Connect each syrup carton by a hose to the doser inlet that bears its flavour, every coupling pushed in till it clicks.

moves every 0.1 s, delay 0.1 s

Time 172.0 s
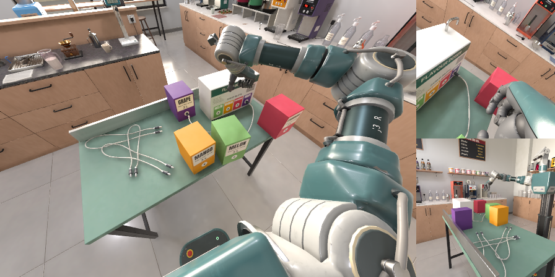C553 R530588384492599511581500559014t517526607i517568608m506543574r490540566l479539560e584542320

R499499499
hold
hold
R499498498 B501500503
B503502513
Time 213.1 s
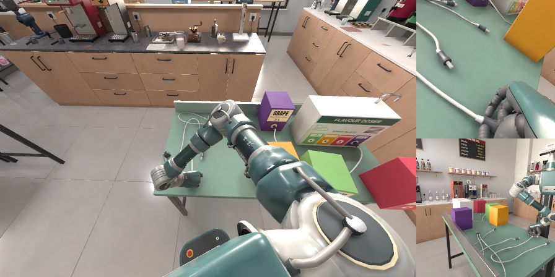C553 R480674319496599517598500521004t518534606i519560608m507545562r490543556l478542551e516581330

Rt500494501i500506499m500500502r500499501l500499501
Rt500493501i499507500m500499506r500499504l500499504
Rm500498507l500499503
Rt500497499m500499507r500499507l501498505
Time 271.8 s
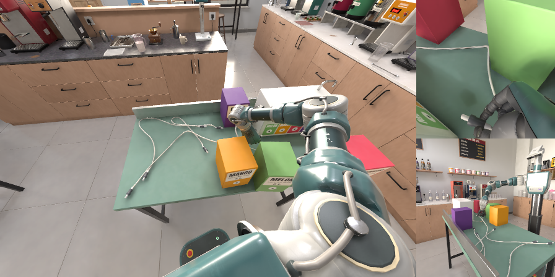C553 R571658374541576550541533415002t517535624i516560625m507545562r490543556l478542551e582569322

R552495497501477502500
R552495497501477502500
R552495496500477502500t500513496i501488496
R552495497500478501500
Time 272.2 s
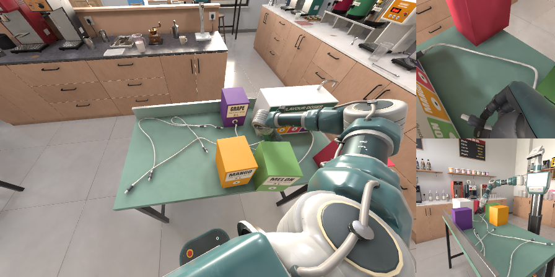C553 R592656374521577561565535433002t517535624i516560625m507545562r490543556l478542551e599563308

R550496498500478501500
R547498499500477500500t500514495i502486495
R541500500501477498500t500517493i503483493m500500501
R535503500501477497500t501520492i504480492
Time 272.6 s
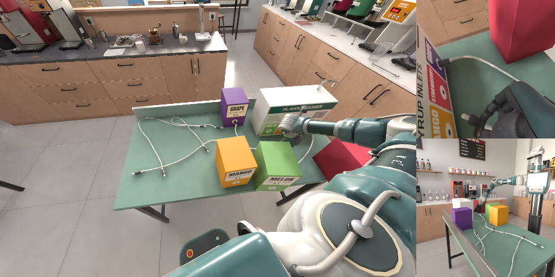C553 R612655374499577563583536457002t517535624i516560625m507545562r490543556l478542551e610559293

R530506500501477496500t501523490i504478490
R527507500501477495500t501526489i504475489
R525507500502478495500t502528487i503472487
R523506501502481495500t504528487
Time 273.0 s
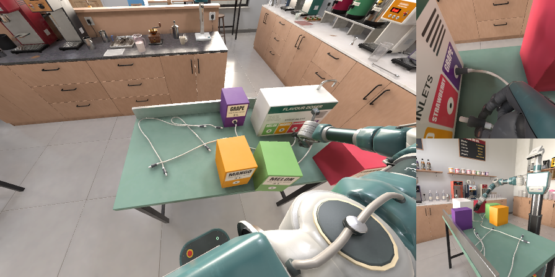C553 R625657375482577561594532487001t515536624i520559625m507545563r490543556l478542551e613558287

R518504500502485496500i503473487
R511503500501490498500t505526489i504476489
R504501499501495499500t504518493i503484493m500500499
Rt502513496i501489496
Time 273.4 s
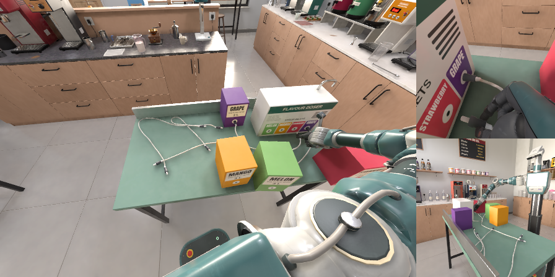C553 R632660375473577557596527509001t515536624i517559625m507545563r490543556l478542551e613558286

R499499498
hold
hold
hold
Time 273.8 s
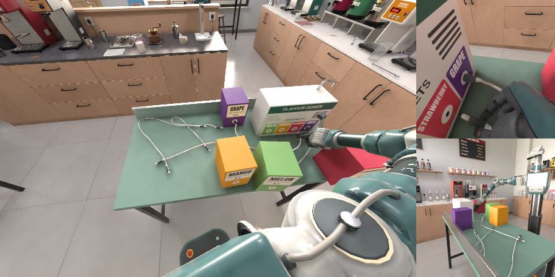C553 R633660375473577557596526511002t516535624i516559625m507545562r490543556l478542551e613558286

hold
R499499502499497500500
R498499506497494500500
R498498508497492500500
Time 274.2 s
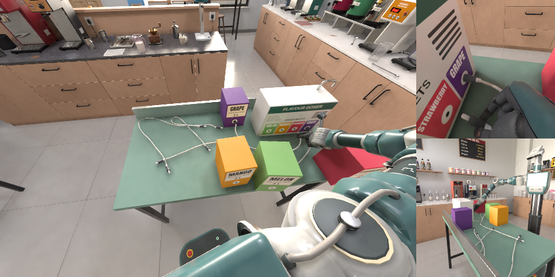C553 R633660376472577557596526512002t516535624i516559625m507545562r490543556l478542551e613558287

R498498508498493500500
R499498504499495499500
hold
hold
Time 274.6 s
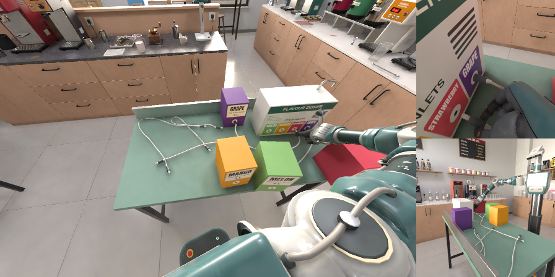C553 R632659379467579551594526520002t517535624i516559625m507545562r490543556l478542551e612559289

hold
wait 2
R498498498
Rt500514495m500500501
R498499497
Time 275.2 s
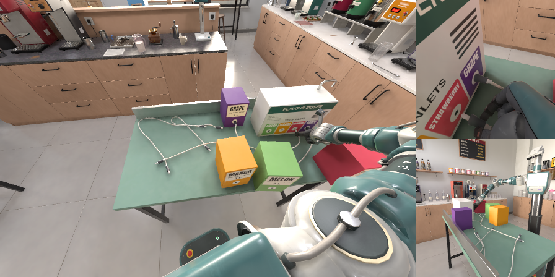C553 R632659379467580551594526520002t517535624i516559625m507545562r490543556l478542551e612559288

hold
hold
R499500502
R498501505
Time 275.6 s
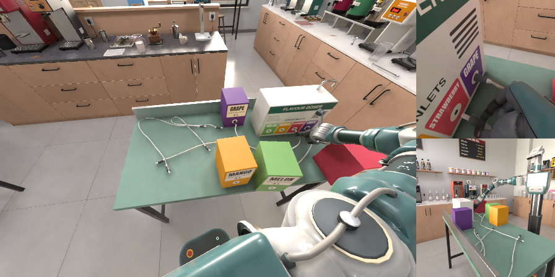C553 R632659379467580551594526520002t517535624i516560625m507545563r490543556l478542551e612559288

R497501506
R498500504
R499499503t499514495
R498499502
